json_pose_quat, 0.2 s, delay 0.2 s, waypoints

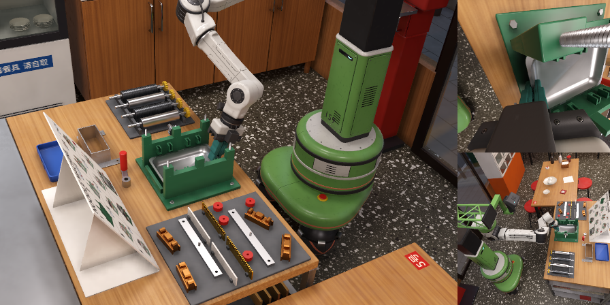R 756 347 859, 36 0 -93, 93 2 36, 7. Base. Camera 1424 1561 1953, -40 -68 -61, -88 46 6
{"arm": {"position": [0.756, 0.347, 0.859], "rotation": [0.131, 0.689, 0.700, 0.130], "gripper": 0.007}, "base": [0.000, 0.000, 0.000]}

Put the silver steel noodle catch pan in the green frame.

{"arm": {"position": [0.756, 0.348, 0.854], "rotation": [0.136, 0.688, 0.700, 0.136], "gripper": 0.000}}
